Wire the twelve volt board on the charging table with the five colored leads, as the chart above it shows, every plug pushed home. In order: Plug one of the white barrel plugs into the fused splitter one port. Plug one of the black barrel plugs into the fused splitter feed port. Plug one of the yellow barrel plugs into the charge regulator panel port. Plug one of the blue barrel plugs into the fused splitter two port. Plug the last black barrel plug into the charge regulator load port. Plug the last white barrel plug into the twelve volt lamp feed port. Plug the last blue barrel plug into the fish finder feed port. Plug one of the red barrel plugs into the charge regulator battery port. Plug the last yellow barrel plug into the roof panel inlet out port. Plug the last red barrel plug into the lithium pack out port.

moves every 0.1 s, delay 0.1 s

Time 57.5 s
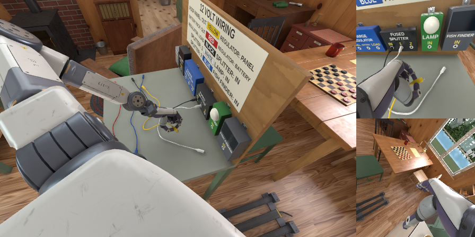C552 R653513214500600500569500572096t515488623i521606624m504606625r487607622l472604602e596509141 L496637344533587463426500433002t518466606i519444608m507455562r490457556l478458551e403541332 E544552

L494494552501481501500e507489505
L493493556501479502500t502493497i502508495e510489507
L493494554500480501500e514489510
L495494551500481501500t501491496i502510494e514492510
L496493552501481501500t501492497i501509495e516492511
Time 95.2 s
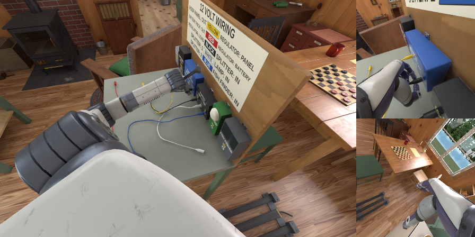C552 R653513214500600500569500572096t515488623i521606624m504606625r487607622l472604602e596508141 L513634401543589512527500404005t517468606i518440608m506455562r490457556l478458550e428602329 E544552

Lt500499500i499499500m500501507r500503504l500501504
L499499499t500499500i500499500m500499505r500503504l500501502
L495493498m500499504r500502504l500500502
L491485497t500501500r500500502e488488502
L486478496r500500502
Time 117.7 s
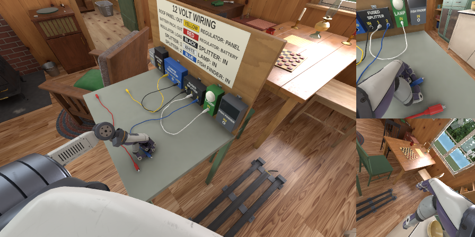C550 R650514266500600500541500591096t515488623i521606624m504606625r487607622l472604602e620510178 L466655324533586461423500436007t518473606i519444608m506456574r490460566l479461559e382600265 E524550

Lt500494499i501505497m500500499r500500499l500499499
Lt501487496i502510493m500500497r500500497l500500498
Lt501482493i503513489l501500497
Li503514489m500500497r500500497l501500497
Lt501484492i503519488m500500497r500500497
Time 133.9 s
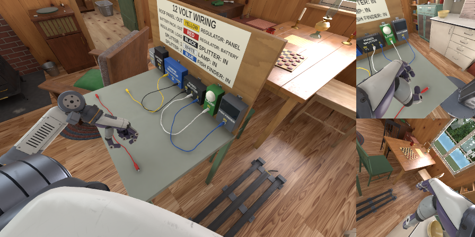C550 R650514266500600500541500591096t515488623i521606624m504606625r487607622l472604602e620509178 L451621316518586453407499463016t517475606i517431608m507456574r490460566l479461560e381599263 E524550

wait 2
L500500500500500500500
hold
L500503500
L500515500
L500529500
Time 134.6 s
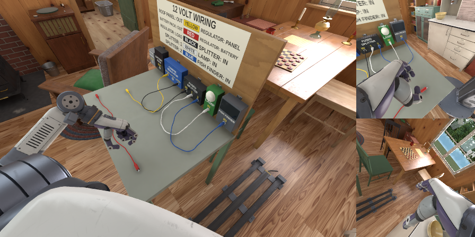C550 R650514266500600500541500591096t515488623i521606624m504606625r487607622l472604602e620509178 L450621315518586452407500464016t517475606i517431608m507456574r490460566l479461560e382600262 E524550

L500542500
L500547500500501499500
L500542500
L500531500
L500516500
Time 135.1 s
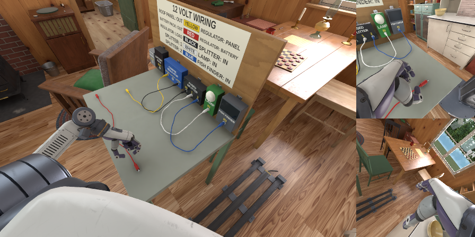C550 R650514266500600500541500591096t515488623i521606624m504606625r487607622l472604602e620509178 L450641315519585451406501465016t517475606i517431608m507456574r490460566l479461560e385605258 E524550

hold
hold
hold
hold
L505506494
L511512488500500501500
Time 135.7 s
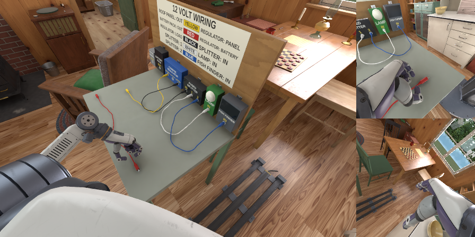C550 R650514266500600500541500591096t515488623i521606624m504606625r487607622l472604602e620509178 L450645315519586452406501465016t517475606i517431608m507456574r490460566l479461560e386606258 E524550

L511516487
L509516490
L505516494
L503514497
L501509499
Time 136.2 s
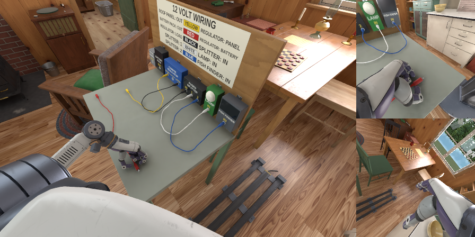C550 R650514266500600500541500591096t515488623i521606624m504606625r487607622l472604602e620509178 L455652310518586452406500465016t517475606i517431608m507456574r490460566l479461560e388608254 E524550

hold
hold
Lt500495500i500505500
hold
L499502500
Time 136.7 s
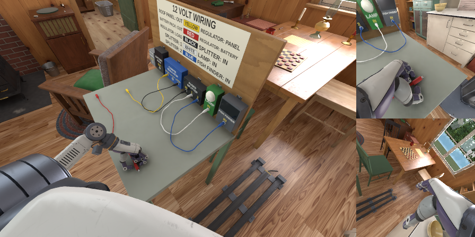C550 R650514266500600500541500591096t515488623i521606624m504606625r487607622l472604602e620509178 L455654310518586452406500465016t518475606i517431607m507456574r490460566l479461560e389609254 E524550

Li501504501
Li500504501
Lt499499501i500504501
Lt499497500i500505500
Lt500496500i501505500
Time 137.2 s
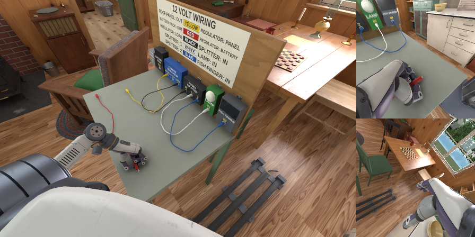C550 R650514266500600500541500591096t515488623i521606624m504606625r487607622l472604602e620509178 L455654310518586452406500465008t518470606i518438608m507456574r490460566l479461560e389609254 E524550

Li501505500
L500502500t500499500i500500501
Lt500495498i501505497m500500499r500500499l500500499
Lt501488494i502511493m500500497r500500497l500500497
Lt501483491i503516490
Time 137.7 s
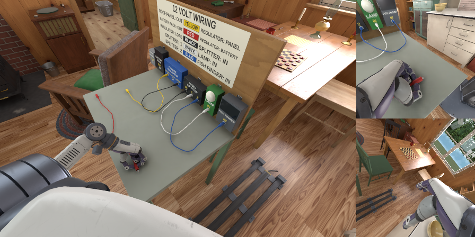C550 R650514266500600500541500591096t515488623i521606624m504606625r487607622l472604602e620509178 L455654310518586452406500465003t518467606i519442608m507456574r490460566l479461559e389609254 E524550

Lm500500497r500500497
Lt502484492i503516490m500500497r500500497l501499498
Lm500500497l501499498
Lm500500497r500500497l501499498
Lm500500497r500500497l500500498
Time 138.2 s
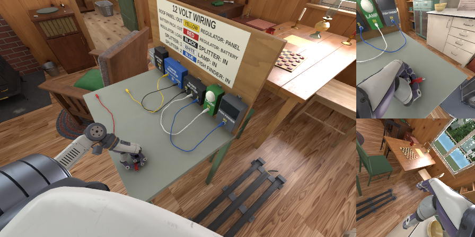C550 R650514266500600500541500591096t515488623i521606624m504606625r487607622l472604602e620509178 L455655310518586452406500465000t517465605i519443607m507456569r490460561l479460555e389609254 E524550

hold
Lm500500497r499499497l500500498
hold
L499501500
L499494502500499500500m500499498r500499499l500499499
L500486505500498500500
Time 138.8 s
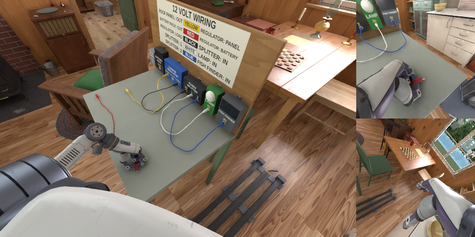C550 R650514266500600500541500591096t515488623i521606624m504606625r487607622l472604602e620509178 L455655310518586452406500465000t517465605i519443607m507456564r490459557l479460552e389609254 E524550

L501478508500493501500t503486493i503515491r500499499l500499499
L502473513500488502500t502491496i502511494r500499499l500499499
L503475528500482502500t502494498i502508496m500500499
L506480543499477502500r500499499
L507486552499476502500
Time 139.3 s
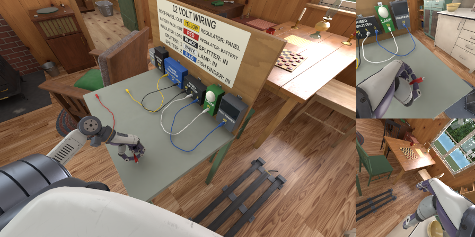C550 R650514266500600500541500591096t515488623i521606624m504606625r487607622l472604602e620509178 L456644317524586456414498450001t517465605i518443608m507455562r490458556l478458551e388608255 E524550

L507490555499477502500t502493497i501509495m500500501
L507493555500478502500t502491496i501511493e513509530
L508493555500478502500t502489495i501513492
L509493554500478502500t502487494i502514491
L508493555500478502500t503485492i502515489
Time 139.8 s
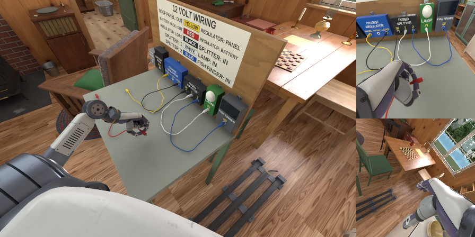C550 R650514266500600500541500591096t515488623i521606624m504606625r487607622l472604602e620509178 L460639342536587466439495421001t518465606i520443608m507455563r490457555l478458551e393611270 E524550

L508494554500478502500t503484491i502517488
L508493554499478502500
L508493554499478502500i504516489
L508493555499477502500
L509494555499477501500
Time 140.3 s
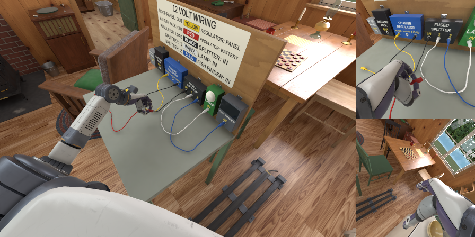C550 R650514266500600500541500591096t515488623i521606624m504606625r487607622l472604602e620509178 L464635372544587480474491404001t518465605i519444608m507455563r490457555l478458551e403613289 E524550

L509493554499478501500
L509493554499478502500
L509494555499478502500
L510495554499477502500
L511496552499477502500
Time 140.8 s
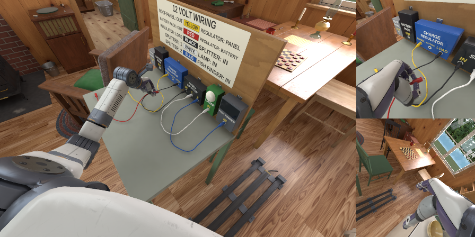C550 R650514266500600500541500591096t515488623i521606624m504606625r487607622l472604602e620509178 L469631404548588498518488402001t518465605i519444608m507455563r490457555l478458551e420611308 E524550

L514500545498479501500
L515506537498481501500
L517512525499484501500
L516515514500487501500
L511512506500492501500
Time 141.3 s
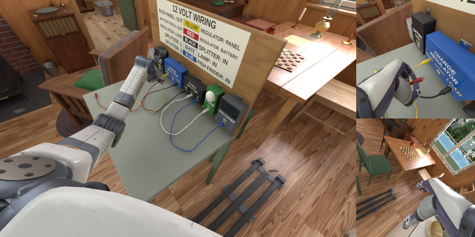C550 R650514266500600500541500591096t515488623i521606624m504606625r487607622l472604602e620509178 L475631427545589512551485415001t518465605i519444608m507455563r490457555l478458551e440603322 E524550

Lt502486493i503515490
Lt502490496i503511493m500500499
Lt502494498i502508495
hold
Lt501494498
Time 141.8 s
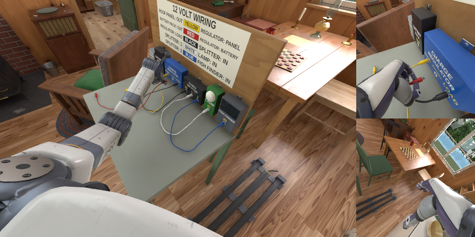C550 R650514266500600500541500591096t515488623i521606624m504606625r487607622l472604602e620509178 L478634428543589515557485419001t518465606i519444608m507455562r490457555l478458551e444603323 E524550

hold
hold
L506500504t501492497i501509494m500500501
L512501508499501501500
L515501510499502501500
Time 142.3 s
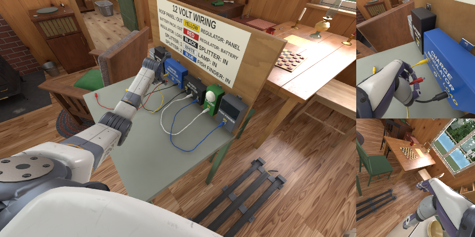C550 R650514266500600500541500591096t515488623i521606624m504606625r487607622l472604602e620509178 L478635428543589515557485419001t518466606i520444608m507455562r490457555l478458551e445602324 E524550

L513501510
L511500508500501500500
L508500506
L507500504
L507499503t502491496
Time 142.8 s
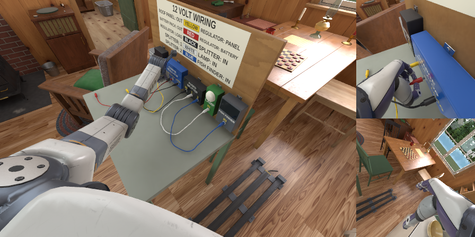C550 R650514266500600500541500591096t515488623i521606624m504606625r487607622l472604602e620509178 L485635433543589513555485418001t518466606i519443608m507455563r490457555l478458551e452597328 E524550

L506499503t503489495i502512492
Lt503487494i502513491
Lt503485493i503515490
Lt504484492i503517488
Lt504482490i503519486
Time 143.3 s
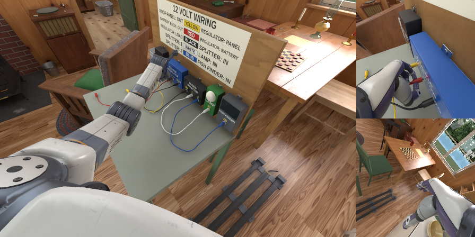C550 R650514266500600500541500591096t515488623i521606624m504606625r487607622l472604602e621509178 L486635434543589513556485418001t518465605i520443608m507455563r490457555l478458551e453595329 E524550

Li504518487
hold
hold
L506500500
L508500500
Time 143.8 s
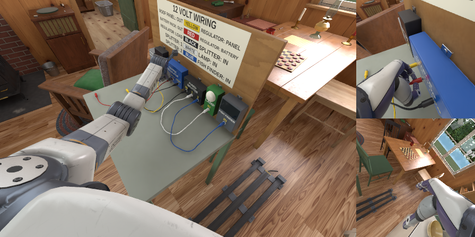C550 R650514266500600500541500591096t515488623i521606624m504606625r487607622l472604602e621509178 L486635434543589513556485418001t517465605i519443607m507455563r490457555l478458551e453596329 E524550

L510499501
L511499502
L512499503
L512499504
hold
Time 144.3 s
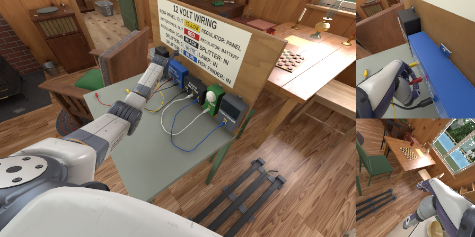C550 R650513266500600500541500591096t515488623i521606624m504606625r487607622l472604602e621509178 L488635435543589513556485419001t517465605i519443607m507455563r490457555l478458551e455595329 E524550

L510499502
hold
Lt505483492
hold
hold
L504499500
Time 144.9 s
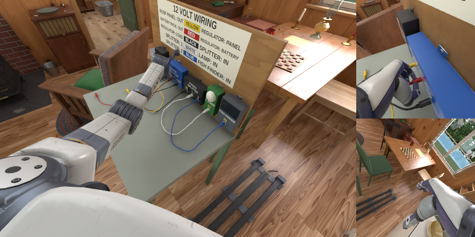C550 R650513266500600500541500591096t515488623i521606624m504606625r487607622l472604602e621509178 L488635435543590513556485419000t517465605i519443607m507455563r490457555l478458551e456594330 E524550

L499500499
L497500498
L498500498
L498500498
hold
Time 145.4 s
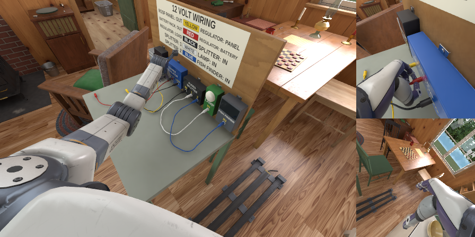C550 R650514266500600500541500591096t515488623i521606624m504606625r487607622l472604602e620509178 L487635434543589513555485418000t519465605i519443608m507455563r490457555l478458551e453596328 E524550

hold
hold
L499500500t501491496i502510494
L500500500t499500500i500501500
L501500500t500502500i500498500
